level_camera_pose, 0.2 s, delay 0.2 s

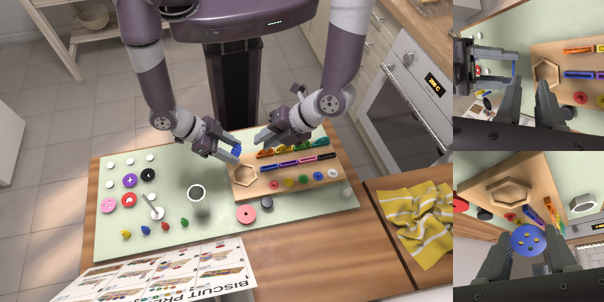R -17 647 399, 73 68 -8, 11 1 99, 45. L 60 600 398, -61 79 9, 78 61 -16, 22. Base. Camera 776, -5 85 53, 100 6 0
R496662350573568492511501599045 L515650349439579509578561484022 B500500500

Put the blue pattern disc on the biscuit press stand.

R501662350576565491511500599042 L512651349436576507576564492022
